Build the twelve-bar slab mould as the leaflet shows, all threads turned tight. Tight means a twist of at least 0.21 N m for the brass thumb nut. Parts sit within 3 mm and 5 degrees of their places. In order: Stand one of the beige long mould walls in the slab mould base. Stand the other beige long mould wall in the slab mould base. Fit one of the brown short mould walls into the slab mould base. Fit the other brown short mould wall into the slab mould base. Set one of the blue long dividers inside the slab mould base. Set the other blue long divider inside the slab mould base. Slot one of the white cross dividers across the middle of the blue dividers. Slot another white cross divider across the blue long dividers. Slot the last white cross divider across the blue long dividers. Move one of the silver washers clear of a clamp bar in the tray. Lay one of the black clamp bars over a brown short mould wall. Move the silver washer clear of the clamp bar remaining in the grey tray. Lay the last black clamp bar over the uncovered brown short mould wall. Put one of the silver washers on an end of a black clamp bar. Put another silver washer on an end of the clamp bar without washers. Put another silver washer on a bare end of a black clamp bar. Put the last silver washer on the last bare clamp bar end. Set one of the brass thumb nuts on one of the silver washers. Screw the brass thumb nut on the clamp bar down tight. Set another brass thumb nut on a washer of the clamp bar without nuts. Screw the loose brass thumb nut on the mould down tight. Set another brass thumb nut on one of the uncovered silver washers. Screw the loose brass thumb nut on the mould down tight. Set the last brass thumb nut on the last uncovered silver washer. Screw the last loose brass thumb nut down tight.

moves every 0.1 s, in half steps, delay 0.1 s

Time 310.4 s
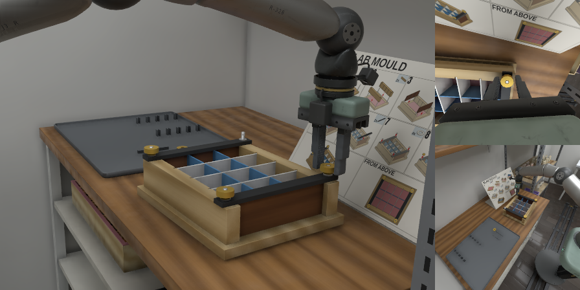C517 R549575472500600500581499442034e465496443

R500500500500392500500
R500500500500392500500
R500500500500390500500
R500500500500390500500
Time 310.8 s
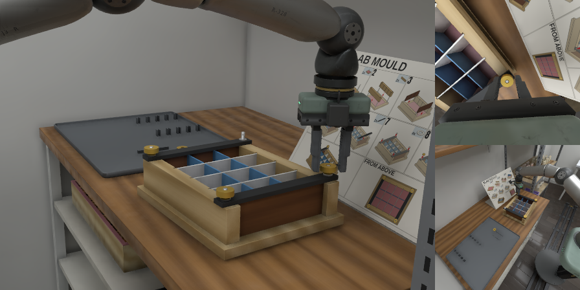C517 R549575472500600500598500521034e466497440

R500500500500392500500e505512482
R500500500500392500500
R500500500500412500500
R501500503500452500500
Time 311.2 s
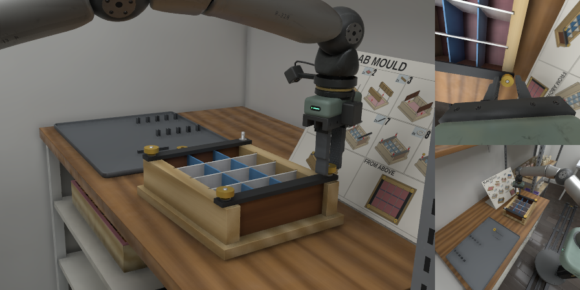C517 R549575472500600500551500586034e467499437

R500500500500482500500
R500500500500494500500
hold
hold
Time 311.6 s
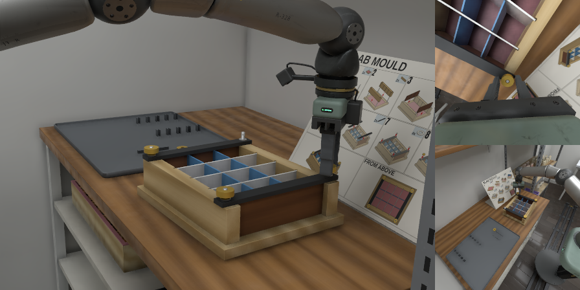C517 R549575472500600500538500593034e467500437

R500500500500500500466
hold
hold
hold
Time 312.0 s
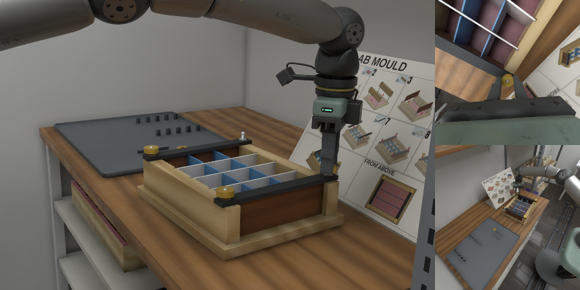C517 R549575472500600500538500593025e467500437

R500500500500526500500
R500500500500570500500
R500500500500600500500
R500500500500608500500
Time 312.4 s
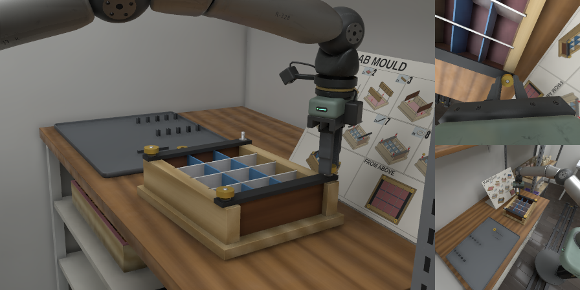C517 R549575472500600500567500574025e466499439

R500500500500608500500
R502500501500608500500
R502500501500608500500
R502500501500610500500e496496509
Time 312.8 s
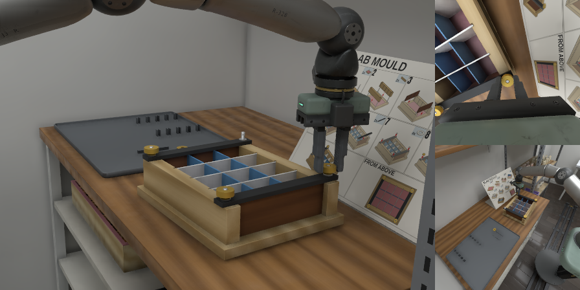C517 R548575472500600500600500500025e465496442

R502500501500610500500
R502500501500608500500
R502500501500608500500
R502500501500608500500
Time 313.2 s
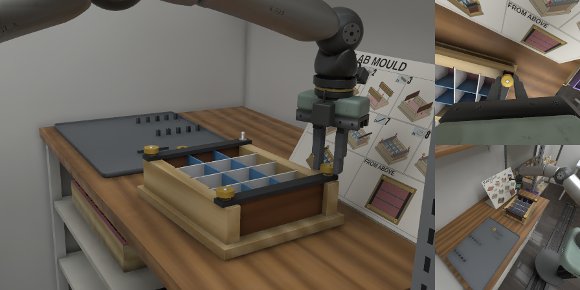C517 R548575472500600500567500425025e465495444

R504500501500608500500
R504500500500610500500
R504500500500610500500
R503500499500608500500
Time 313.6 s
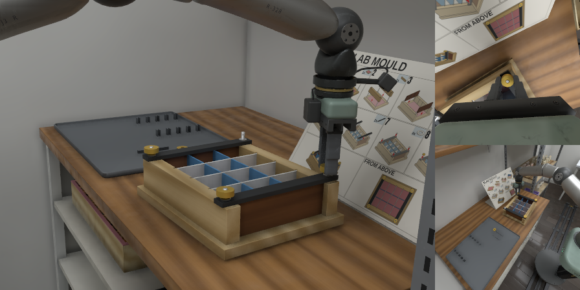C517 R548575472500600500489500401025e464494448

R503500499500608500500e498498510
R503500499498610499500
R503500499498610499500
R503498499500608500500
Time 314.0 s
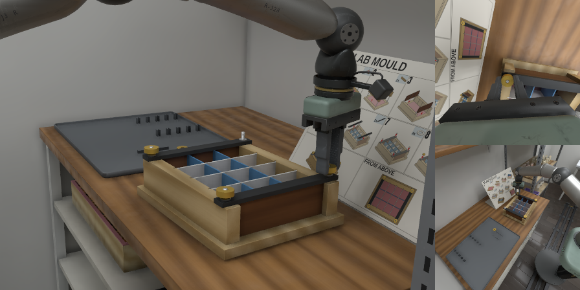C517 R548575472500600500425500433025e463494451

R503498499500608500500
R503498499498608499500
R503498499498610499500
R501498498500610500500
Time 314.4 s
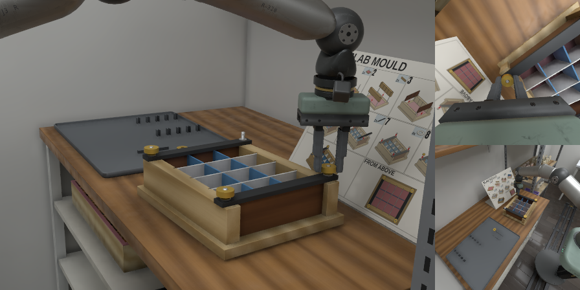C517 R548575472500600500402500521025e462494455

R501498498500608500500
R501498498500608500500
R501498498500584500500
R501498498500540500500
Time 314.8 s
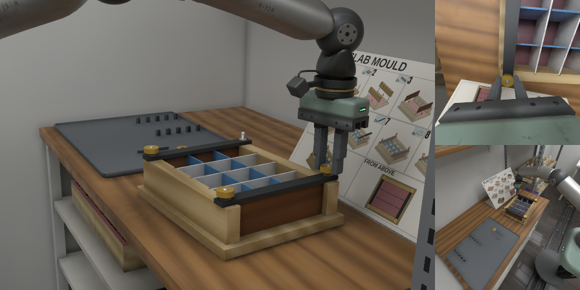C517 R549575472500600500448500585025e462494459

hold
hold
R501498498500500500510
R501498498500500500509
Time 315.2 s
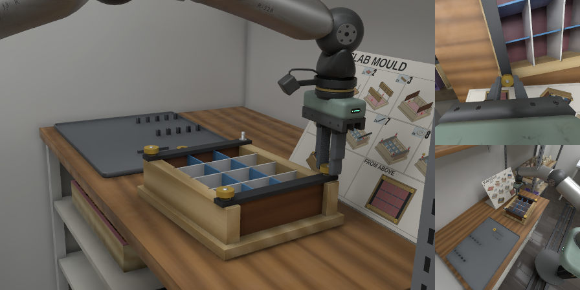C517 R549575472500600500457500590025e462494459

hold
hold
R499502502500492500500
R499502502500452500500e503498486
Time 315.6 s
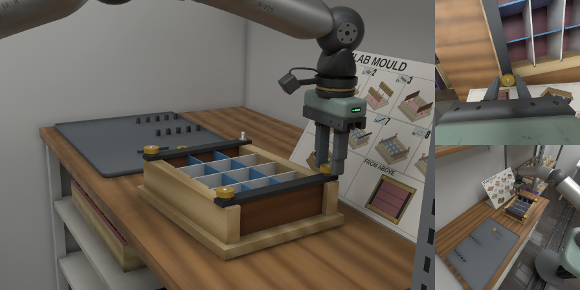C517 R549575472500600500456500590034e462494459

R500500500500412500500
R501498498500394500500
R500500500498392499500
R500500500498392499500
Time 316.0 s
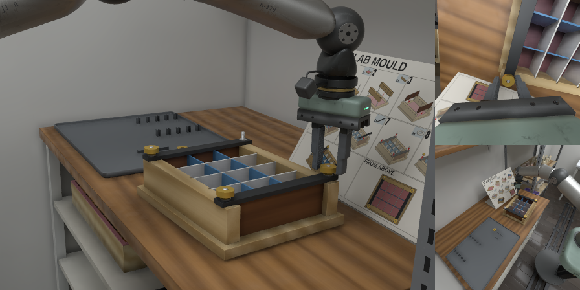C517 R549575472500600500410500544034e462494455

R500500500500390500500
R500500500500390500500
R499500502500392500500
R500500500500392500500
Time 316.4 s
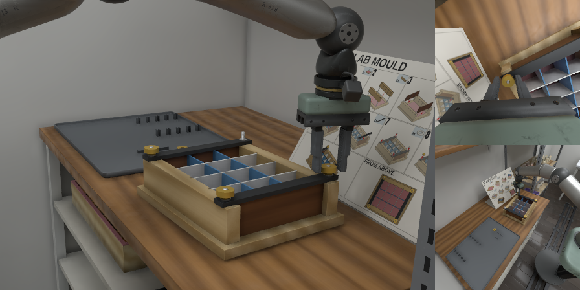C517 R549575472501600500407501463034e463493452

R500500500499392502500
R500500500499392502500
R500500500500392500500
R498500499500392500500e504502478
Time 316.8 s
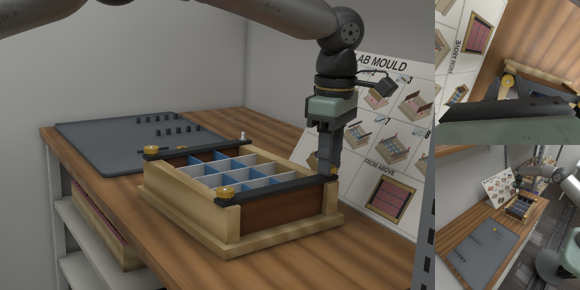C517 R549575472500600500465500406034e464494449

R498500499500392500500
R500502500500390500500
R500500500500390500500
R500500500500392500500
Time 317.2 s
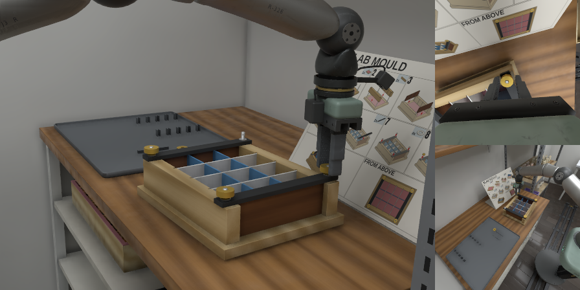C517 R548575472500600500547500412034e465495444

R500500500500396500500
R499500502500420500500
R500500500500450500500
R501500498500476500500
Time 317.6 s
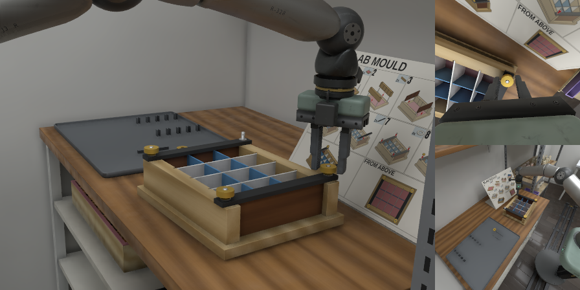C517 R549575472500600500592500461034e465496442

hold
hold
R499500502500500500466
hold
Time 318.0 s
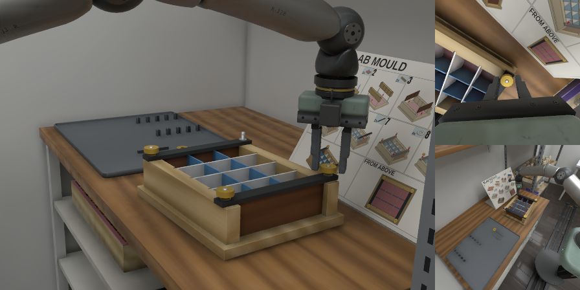C517 R549575472500600500594500467034e465496442

hold
hold
R503500499500508500500
R503500499500548500500
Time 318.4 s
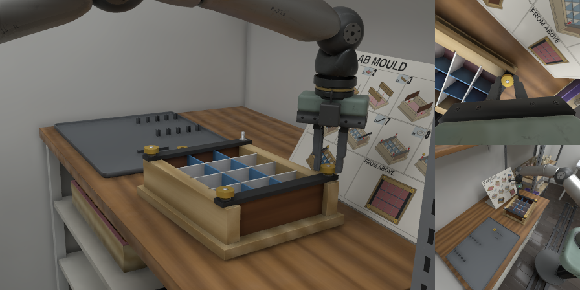C517 R548575472500600500594500465025e465496442

R502500501500588500500
R502500501500606500500
R502500501500610500500
R503500499500610500500e498498510
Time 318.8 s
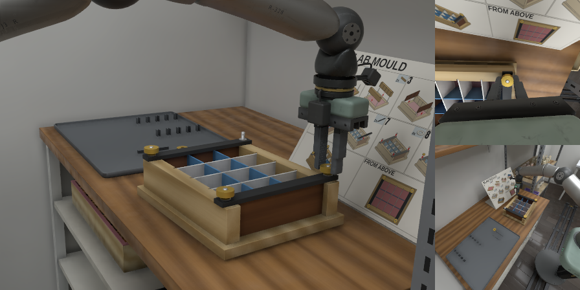C517 R548575472500600500546500411025e464495445

R503500499500610500500
R503500499500610500500
R503500499500612500500
R503500499500610500500
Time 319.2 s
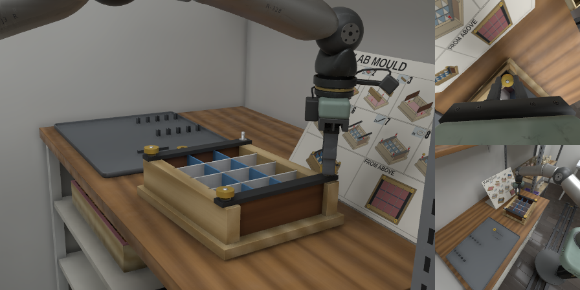C517 R548575472500600500464500407025e464494448

R503500499500610500500
R503500499500612500500
R503500499498610499500
R503500499498610499500
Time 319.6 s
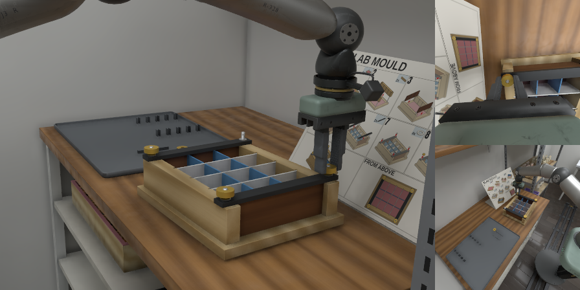C517 R548575472500600500411500455025e463494451

R503500499500608500500
R503500499500590500500e498502506
R503500499500572500500
R503500499500570500500
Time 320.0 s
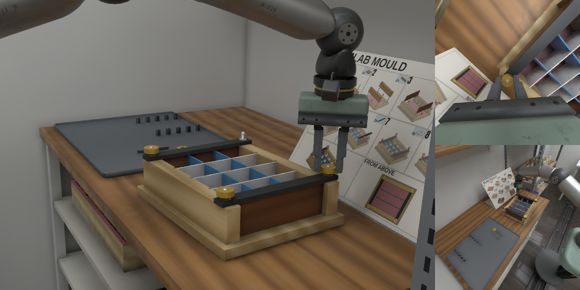C517 R548575472500600500405500531025e462494455

R503500499500570500500
R503500499500562500500
R503500499498552499500
R503500499498544499500
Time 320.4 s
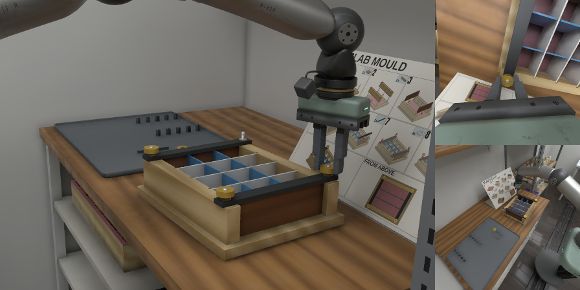C517 R548575472500600500428500569026e462494457

R501500498500534500500
R501498498501524498500
R501498498501518498500
R501498498500510500500
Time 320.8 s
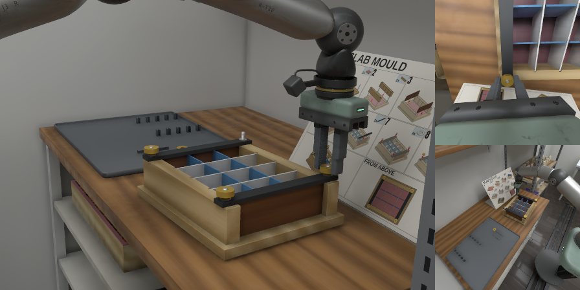C517 R548575472500600500441500581027e462494457

hold
hold
R503500499498502499510
R503500499498502499507
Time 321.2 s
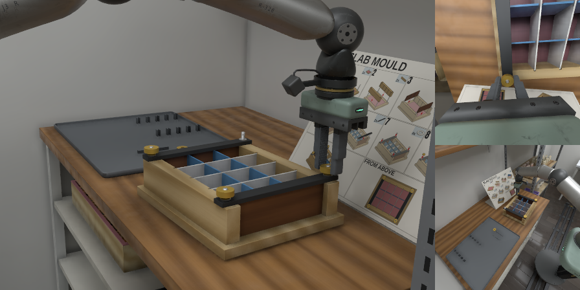C517 R549575472500600500443500582034e462494458

R500500500500500500500
hold
R499490502
R499476502
